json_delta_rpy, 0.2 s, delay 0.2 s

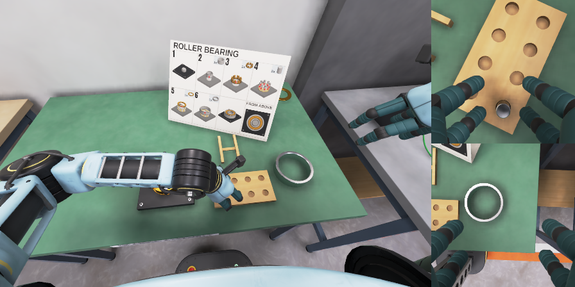R 322 -359 280, 31 2 -95, 6 -100 0, 78, tips 19 -48 131, 19 47 131, -19 47 131, -19 -47 131. L 314 -60 58, 18 -36 -91, -90 -44 0, 37, tips 18 27 131, 19 -27 131, -19 -26 131, -19 26 131. Base. Camera 126 -8 539, 59 -5 -80, -9 -100 0

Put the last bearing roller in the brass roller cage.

{"left": {"position": {"x": -0.1, "y": -0.1, "z": -11.7}, "rotation": {"roll": 0.1, "pitch": 0.6, "yaw": 0.0}, "grip": 0.11, "thumb": {"thumb_x": 0.0, "thumb_y": -6.0, "thumb_z": 0.0}, "index": {"index_x": 0.0, "index_y": 7.5, "index_z": 0.1}, "middle": {"middle_x": 0.0, "middle_y": 6.0, "middle_z": 0.0}, "ring": {"ring_x": 0.0, "ring_y": -5.6, "ring_z": 0.0}}}
